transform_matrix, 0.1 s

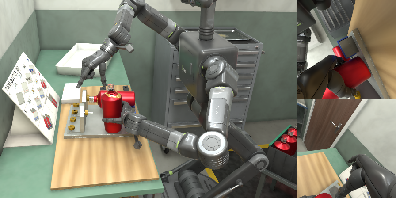R 523 125 266, 18 10 -98, 86 46 20, 72, tips 15 -12 123, 16 105 124, 6 44 74, -10 41 66, -22 39 59. L 445 80 95, 73 -62 -28, 66 75 4, 67, tips 14 -1 124, 21 -83 126, 4 -83 125, -13 -83 121, -27 -88 109. Base. Camera 554 1194 762, -21 -86 -46, -98 21 5
right matrix: -0.475 0.862 0.177 0.523 0.880 0.464 0.103 0.125 0.006 0.205 -0.979 0.266; gripper: 0.072; thumb: 0.015 -0.012 0.123; index: 0.016 0.105 0.124; middle: 0.006 0.044 0.074; ring: -0.010 0.041 0.066; little: -0.022 0.039 0.059
left matrix: -0.186 0.657 0.730 0.445 0.213 0.753 -0.623 0.080 -0.959 0.039 -0.280 0.095; gripper: 0.067; thumb: 0.014 -0.001 0.124; index: 0.021 -0.083 0.126; middle: 0.004 -0.083 0.125; ring: -0.013 -0.083 0.121; little: -0.027 -0.088 0.109
base: 0.000 0.000 0.000

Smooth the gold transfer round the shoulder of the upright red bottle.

right matrix: -0.476 0.861 0.177 0.523 0.879 0.465 0.105 0.124 0.008 0.206 -0.979 0.253; little: -0.021 0.039 0.059
left matrix: -0.200 0.658 0.726 0.444 0.220 0.752 -0.621 0.081 -0.955 0.036 -0.295 0.091; gripper: 0.053; thumb: 0.014 -0.063 0.107; index: 0.020 -0.049 0.118; middle: 0.005 -0.061 0.119; ring: -0.012 -0.072 0.120; little: -0.027 -0.077 0.111
